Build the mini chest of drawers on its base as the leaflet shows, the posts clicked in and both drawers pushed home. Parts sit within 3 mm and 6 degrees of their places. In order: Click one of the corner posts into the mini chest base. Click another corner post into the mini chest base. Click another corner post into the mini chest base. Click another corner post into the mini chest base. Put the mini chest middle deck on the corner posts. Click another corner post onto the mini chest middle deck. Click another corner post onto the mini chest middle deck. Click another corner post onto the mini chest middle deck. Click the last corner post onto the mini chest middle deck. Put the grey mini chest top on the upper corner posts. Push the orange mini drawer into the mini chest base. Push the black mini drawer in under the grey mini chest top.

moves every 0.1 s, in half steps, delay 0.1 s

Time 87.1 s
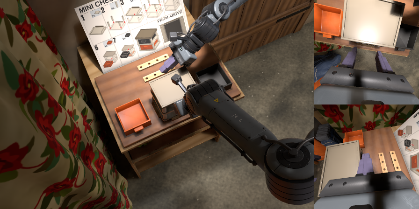C566 R486745393430564468458500591000e586717475 L505746357484593533590500543056e550645280

R516468528500500500540 L470502467518502508500
R523462533500500500540 L441508465525502511500
R530458536500500500540 L419512463527500512500
R538458538500500500540 L410514463528500514500
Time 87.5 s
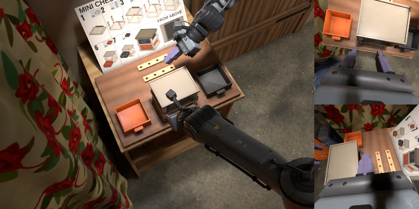C566 R490738400430564468458500591000e590718478 L496747349478585548591500542056e557648271

R544460537500500500540 L410516466531500515500
R546466533502500499540 L411526472531500515500
R542470529501500497527e525512507 L415536484531500515500
R533474525e520512503 L425542497528500514500
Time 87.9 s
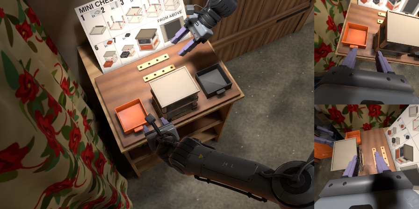C566 R500729408430564468457499591055e596719484 L476752342471570566591499541056e557658272

R527480519500500500500e515506503 L440542504525500511500
R517488513 L461532508517500509500
R508494507 L479522507510498506500
R503496501 L489510504
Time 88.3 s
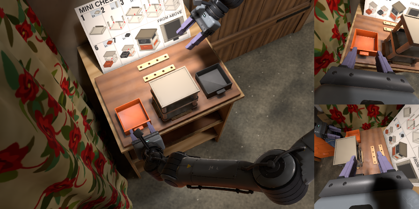C566 R505726412430564468458499591060e600720484 L464760343466556576591500541056e553673282

R503498501 L495504503
L498502501501500502500
hold
hold
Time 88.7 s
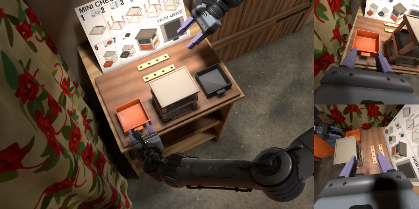C566 R506725412431564468458499591060e600720485 L463761343465554576591500541056e553676284

hold
L499516503
L498534505
L500548512
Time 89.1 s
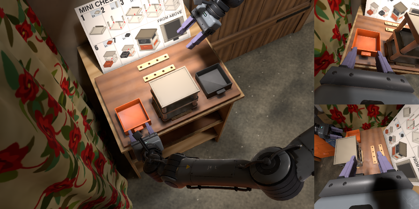C566 R506725412431564468458500591060e600720484 L463765343465554577591500541056e552679287

L497552511500498500500
L496544509
L497530506
L498516504
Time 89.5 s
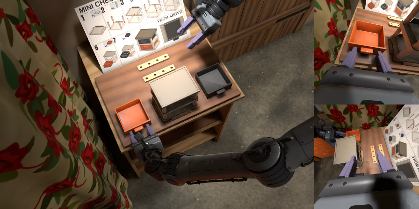C566 R506725412431564468458500591060e600720484 L463773345465554576591500542056e552686293

hold
hold
L500500500499500498460
L500500500499500498460
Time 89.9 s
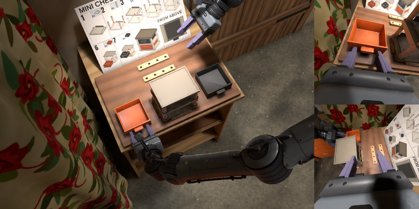C566 R506725412431564468458500591060e600720484 L463775346465554576591500542056e552688296

L500498500500500500460
hold
L500500500500500500460
L500500500500500500490
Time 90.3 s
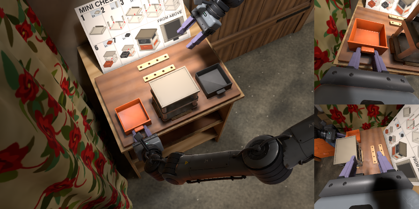C566 R506725412431564468458500591060e600720484 L463775346465555576591500542035e552687295

L500500500500500500490
L500500500500500500490
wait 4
L502488496
L506476490
L515474473
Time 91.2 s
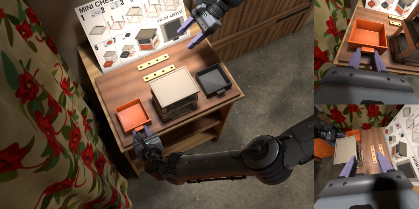C566 R506725412431564468458500591060e600720484 L463774346465555576591500542035e552686294

L526482457
L544492436
L556500420
L564500413
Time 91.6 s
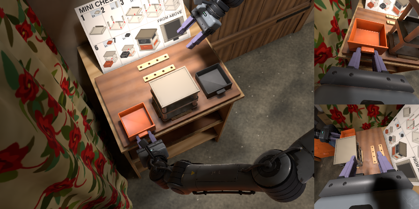C566 R506725412431564468457500591060e600720485 L469770336465555576591500542035e556680282

L564500418
L568500441502498499500
L575500469
L585500505
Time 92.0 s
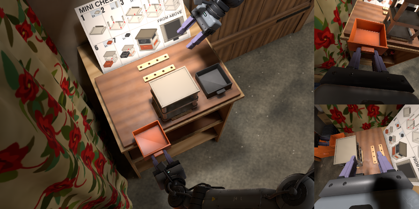C566 R506725412431564468457500591060e600720484 L483770319464555576590500543035e567676268

L593500530
L594500544e537478468
L590500546e532482475
L573498544
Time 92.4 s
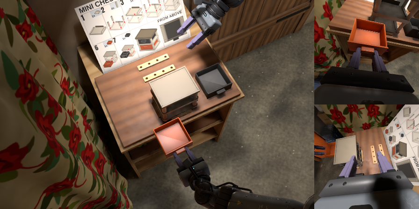C566 R506725412431564468457500591060e600720485 L506770325464555576590500543035e578670258

L556500537
L532500528
L514500517
L504500511
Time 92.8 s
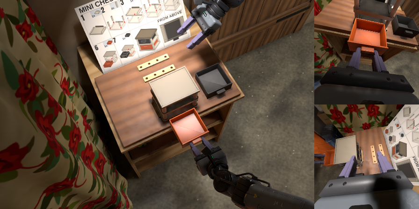C566 R506725412431564468457500591060e600720485 L516770332464555576590499543035e581669256

L499500507
L498500505
hold
L498498501
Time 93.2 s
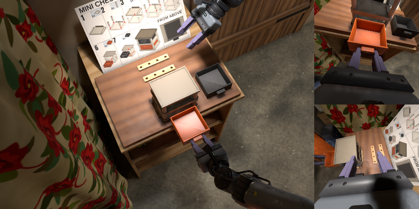C566 R506725412431564468458500591060e600720485 L516770334464555576590499543035e580670257

hold
hold
L500500500
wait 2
L496500509
L492500518
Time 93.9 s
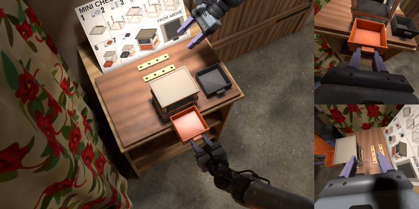C566 R506725412431564468458500591060e600720485 L516770334464555576590499543035e580670257

L490498524
L489498525
L487498526
L485498527
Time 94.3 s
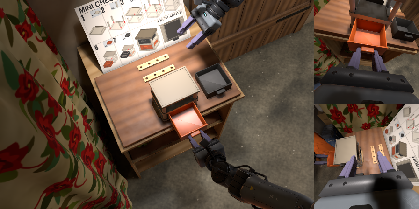C566 R506725412431564468458500591060e600720485 L514770340464555576590499543035e577671259

L485498531
L485500534
L479504544
L474506551
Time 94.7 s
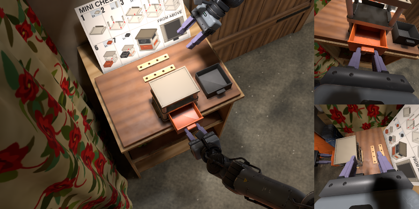C566 R506725412431564468458500591060e600720485 L511770346464555576590499543035e574673261

L474502556
L477500552e467510530
L483502539
L487500526
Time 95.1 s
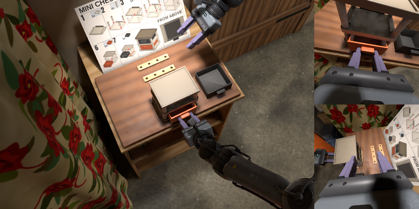C566 R506725412431564468458500591060e600720484 L505771359464555576590499543035e566677269

L491500517
L492500514
hold
hold
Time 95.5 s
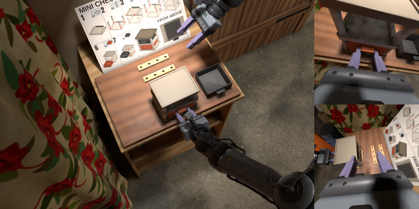C566 R506725412430564468458500591060e600720484 L503771362464555576590499543035e564677271

R500500500
hold
L499500503500500500521
hold
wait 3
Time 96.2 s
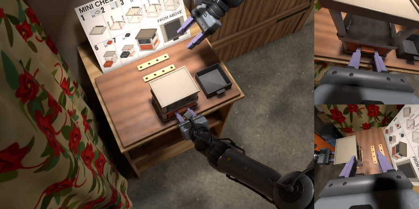C566 R506725412431564468458500591060e600720484 L503771362465555576590499543042e564677271

hold
hold
hold
L507496484
L517492470
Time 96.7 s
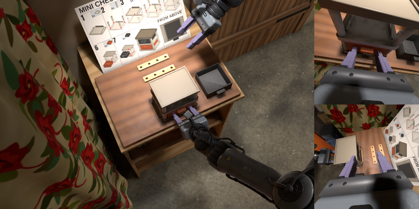C566 R506725412431564468458500591060e600720484 L503771362464555576590499543056e565677270

L531490462
L546486472
L566482499497500499500
L583480529
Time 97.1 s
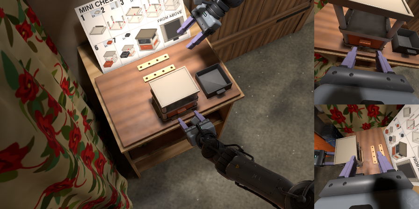C566 R506725412431564468457500591060e600720484 L511768356464555575590500543056e572673263

L590480546496500498500
L594480548495500498500
L592478549495500498500e509498492
L590480550496500498500e503506501
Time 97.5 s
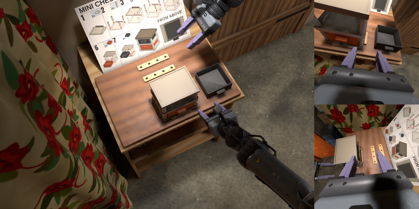C566 R506725412431564468457500591060e600720484 L532763365465558573590500543056e575673260

L567484554e493516511
L542492554497500499500
L514498545
L499502531
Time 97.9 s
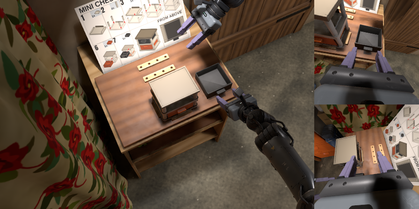C566 R506725412431564468458500591060e600720484 L545760377465560572590501543056e572677264

L494502515
L498502505
L499500503
hold
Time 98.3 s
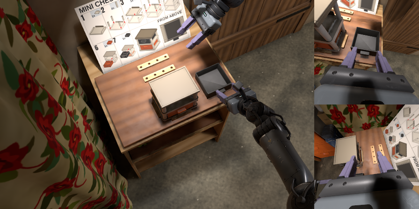C566 R506725412431564468458500591060e600720484 L544761380465560572590500544056e571678266

hold
hold
L497518502500502500500
L494536506
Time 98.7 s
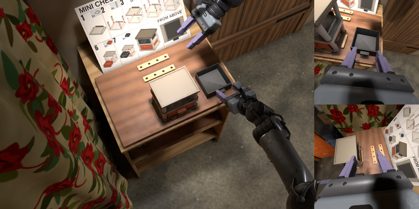C566 R506725412431564468458500591060e600720484 L544761380465560572590500543056e571678266

L493546508502502499500
L494550510
L493544508
L495530507
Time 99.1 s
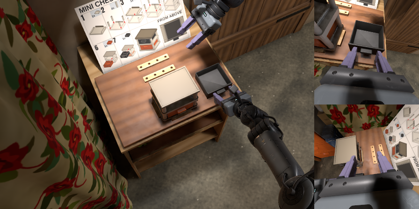C566 R506725412431564468458500591060e600720484 L542772382467560573591500542056e568685271

L498516504
hold
hold
L500498500500500500460
L500500500500500500460
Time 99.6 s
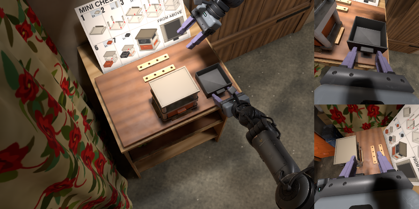C566 R506725412431564468458500591060e600720484 L542774383467560573591500542056e568686272

L500500500500500500460
hold
L500500500500500500460
L500500500500500500490
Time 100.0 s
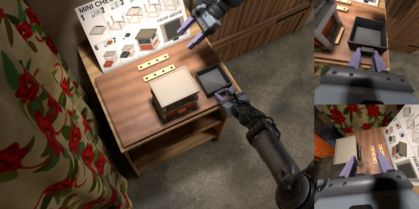C566 R506725412431564468458500591060e600720484 L542774383467560573591500542035e568686272

L500500500498500501490
L500500500498500501490
L500500500500500500500
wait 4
L502488495
L503474489
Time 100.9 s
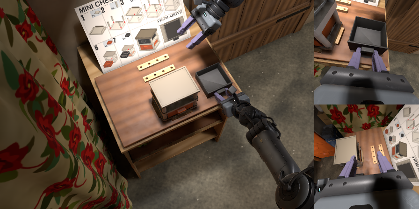C566 R506725412431564468458500591060e600720484 L542774383466560573591500542035e568686272

L508464470e513466470
L514460448
L519460425
L525460410
